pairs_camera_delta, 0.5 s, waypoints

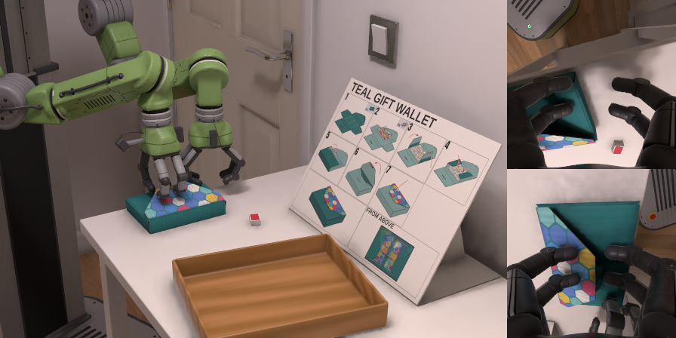R -184 52 1619, 6 95 31, -50 -24 83, 29, tips 18 -22 131, 18 23 131, -18 22 130, -18 -22 130. L -92 31 1706, 0 92 39, 97 -9 22, 44, tips 18 30 131, 18 -30 131, -18 -30 130, -18 30 131. Base. Camera 747, -1 -91 -41

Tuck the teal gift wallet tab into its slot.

R: position x=+7 y=+15 z=-6 rotation rx=-1.3 ry=+0.4 rz=-0.5 grip=+1 index index_x=+0 index_y=+0 index_z=+0 middle middle_x=+0 middle_y=+0 middle_z=+0 ring ring_x=+0 ring_y=-1 ring_z=+0 | L: position x=-1 y=+7 z=+5 rotation rx=+1.0 ry=+0.3 rz=-0.3 grip=-2 thumb thumb_x=+0 thumb_y=-1 thumb_z=-1 index index_x=+0 index_y=+2 index_z=+0 middle middle_x=+0 middle_y=-10 middle_z=+6 ring ring_x=+0 ring_y=+0 ring_z=+0 | base forward=+0 left=+0 turn_left=+0.0
